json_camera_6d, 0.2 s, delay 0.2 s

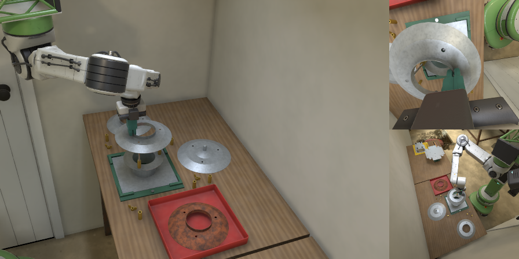R -230 6 1411, -7 81 58, -93 17 -34, 3. Base. Camera 1044, 6 -81 -58
{"arm": {"position": [-0.230, 0.006, 1.411], "rotation": [0.373, 0.559, -0.741, -0.926, 0.168, -0.339], "gripper": 0.003}, "base": [0.000, 0.000, 0.000]}

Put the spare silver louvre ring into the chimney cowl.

{"arm": {"position": [-0.231, 0.013, 1.417], "rotation": [0.372, 0.559, -0.740, -0.926, 0.171, -0.337], "gripper": 0.000}, "base": [0.000, 0.000, 0.000]}
